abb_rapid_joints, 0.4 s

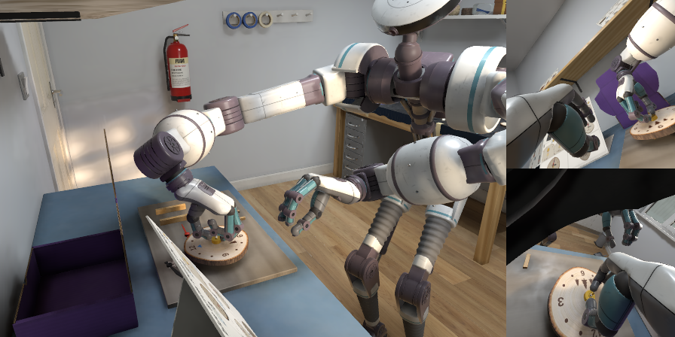R joints 107 31 -74 69 112 -92 -87, 796 -121 50, 1 -1 -100, -57 82 -1, 7, tips 24 37 133, 27 75 135, 9 54 89. L joints -52 143 54 132 -20 -91 117, 702 37 126, 81 -10 -58, -57 8 -82, 31, tips 21 -32 153, 30 -83 155, 6 -84 154. Torso joints 386. Base. Camera 1281 524 551, -64 -67 -37, -72 70 -2
T_ROB_R: MoveAbsJ [107.0,31.4,-74.2,69.1,112.3,-92.1,-87.0], vmax, fine, tool0;
T_ROB_R: g_MoveTo 6.7;
T_ROB_R: Set_thumb [24.2,37.2,132.9];
T_ROB_R: Set_index [26.6,74.6,135.3];
T_ROB_R: Set_middle [9.0,54.1,88.6];
T_ROB_L: MoveAbsJ [-52.4,142.8,53.5,132.4,-20.3,-91.4,116.5], vmax, fine, tool0;
T_ROB_L: g_MoveTo 30.7;
T_ROB_L: Set_thumb [21.1,-32.3,153.5];
T_ROB_L: Set_index [29.8,-83.0,154.6];
T_ROB_L: Set_middle [5.9,-83.7,154.1];
Set_torso [386.0];
Set_base [0.0,0.0,0.0];

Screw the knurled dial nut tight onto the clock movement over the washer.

T_ROB_R: MoveAbsJ [106.1,41.7,-76.1,84.5,105.3,-66.6,-49.4], vmax, fine, tool0;
T_ROB_R: g_MoveTo 0.0;
T_ROB_R: Set_thumb [24.5,45.3,130.0];
T_ROB_R: Set_index [27.9,67.5,132.3];
T_ROB_R: Set_middle [9.0,54.2,86.6];
T_ROB_L: MoveAbsJ [-52.4,142.7,53.5,132.4,-20.3,-91.3,116.6], vmax, fine, tool0;
T_ROB_L: g_MoveTo 30.9;
T_ROB_L: Set_thumb [20.9,-32.3,153.5];
T_ROB_L: Set_index [29.8,-83.4,154.1];
T_ROB_L: Set_middle [5.9,-83.8,154.7];
